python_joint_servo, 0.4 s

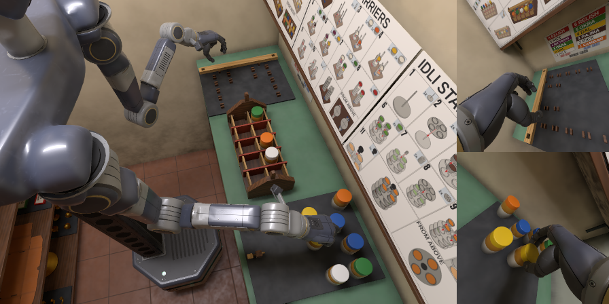R joints -4 17 24 86 0 -56 -23, 563 -323 109, 13 -17 -98, 99 -3 14, 40, tips 15 20 124, 24 74 125, 7 75 125, -10 40 58, -21 40 53. L joints 19 6 29 110 18 -68 -19, 425 456 191, 26 5 -96, -85 -47 -25, 45, tips 15 -17 124, 24 -77 125, 6 -77 125, -10 -41 66, -22 -39 59. Torso joints 753. Base. Camera 308 -485 944, 6 52 -85, 97 -22 -6
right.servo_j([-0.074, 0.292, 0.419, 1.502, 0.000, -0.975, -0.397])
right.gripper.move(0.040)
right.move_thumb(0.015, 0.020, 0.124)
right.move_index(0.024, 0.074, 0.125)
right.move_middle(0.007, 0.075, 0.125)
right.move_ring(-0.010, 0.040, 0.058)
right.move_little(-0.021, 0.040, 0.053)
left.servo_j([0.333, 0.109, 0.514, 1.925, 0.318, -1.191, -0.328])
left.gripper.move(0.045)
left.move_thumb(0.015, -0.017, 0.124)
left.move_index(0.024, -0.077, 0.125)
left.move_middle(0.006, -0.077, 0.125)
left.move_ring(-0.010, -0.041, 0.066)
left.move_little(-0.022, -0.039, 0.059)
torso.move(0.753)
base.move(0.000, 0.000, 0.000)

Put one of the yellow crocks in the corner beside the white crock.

right.servo_j([-0.099, 0.388, 0.385, 1.687, -0.070, -1.246, -0.345])
right.gripper.move(0.025)
right.move_thumb(0.016, 0.033, 0.122)
right.move_index(0.023, 0.069, 0.124)
right.move_middle(0.006, 0.069, 0.124)
right.move_ring(-0.011, 0.042, 0.057)
right.move_little(-0.021, 0.041, 0.052)
left.servo_j([0.333, 0.109, 0.515, 1.925, 0.320, -1.191, -0.329])
left.move_ring(-0.010, -0.041, 0.067)
left.move_little(-0.022, -0.039, 0.060)
